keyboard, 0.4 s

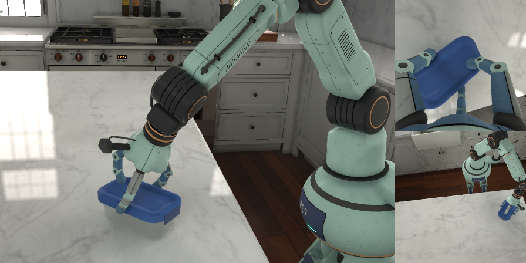R -121 420 760, -40 88 27, 10 -25 96, 80, tips 0 -59 146, 18 10 142, -53 35 146. Camera 1421, 2 36 93, 100 -4 0

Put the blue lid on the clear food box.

> r4 z10 thumb 0 -19 0 index 6 3 1 middle -21 16 0
